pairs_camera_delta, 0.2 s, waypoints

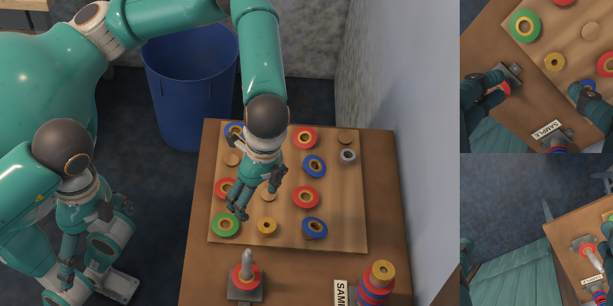R -204 136 888, -1 61 79, 47 -70 54, 126, tips 0 -75 146, 12 74 147, -12 74 147. L 51 88 1104, -3 62 78, 75 -50 43, 65, tips 0 42 146, 12 -41 147, -12 -41 147. Base. Camera 1089, 1 -61 -79

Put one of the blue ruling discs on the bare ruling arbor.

R: position x=+0 y=+0 z=+0 | L: position x=+8 y=-25 z=+43 rotation rx=+0.5 ry=+0.0 rz=+0.0 grip=+1 thumb thumb_x=+0 thumb_y=+0 thumb_z=+0 index index_x=+0 index_y=+0 index_z=+0 middle middle_x=+0 middle_y=+0 middle_z=+0 | base forward=+0 left=+0 turn_left=+0.0
